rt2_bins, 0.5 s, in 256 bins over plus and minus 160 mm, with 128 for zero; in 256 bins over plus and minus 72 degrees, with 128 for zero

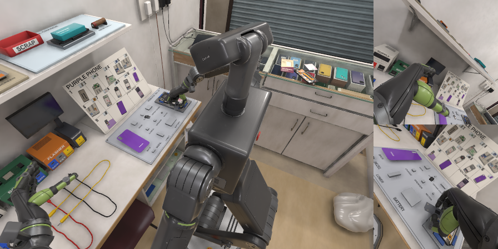R 377 -246 44, -3 11 -99, 91 40 2, 10, tips 18 29 106, 18 63 108, 6 44 70, -10 40 63, -21 39 57. L 385 374 309, 29 -94 -17, -95 -28 -11, 96, tips 15 12 123, 21 -106 124, 4 -106 125, -13 -107 122, -28 -104 102. Base. Camera -57 413 773, 33 -58 -75, -88 -48 -1

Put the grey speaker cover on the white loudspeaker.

0 127 78 123 129 127 90 232 128 128 128 128 128 128 128 128 128 128 128 128 128 128 128 128 128 128 128 128 128 0 128 128 128 128 128 128 128 128 128 128 128 128 128 128 128 128 128 128
